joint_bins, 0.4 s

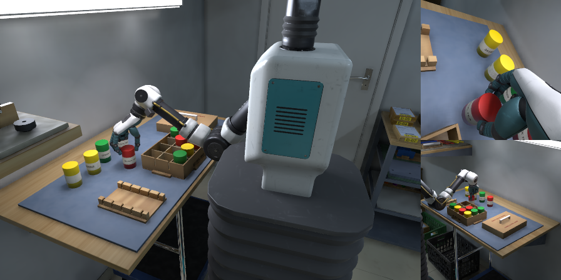R joints 29 6 95 27 -92 -30, 550 -198 84, -1 0 -100, 79 61 0, 44, tips 15 16 124, 24 75 125, 6 75 125, -10 40 64, -21 39 58. Torso joints 446. Base. Camera -1 590 603, 24 -85 -46, -96 -28 1

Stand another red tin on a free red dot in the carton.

133 129 135 130 116 134 75 128 131 127 128 125 127 128 126 128 128 128 126 129 128 127 128 128 128 128
